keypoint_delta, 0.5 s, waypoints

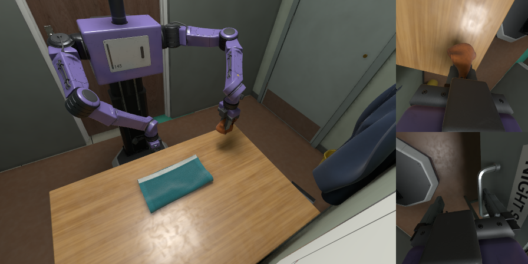R -168 907 679, 11 97 -20, 48 -23 -85, 94. L 186 647 690, 0 100 0, -60 0 80, 18. Base. Camera 1597, 6 71 70, 100 -8 0

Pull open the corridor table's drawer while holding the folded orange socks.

R445497584502494527502513523 L499499502505500492495500506 B500500500
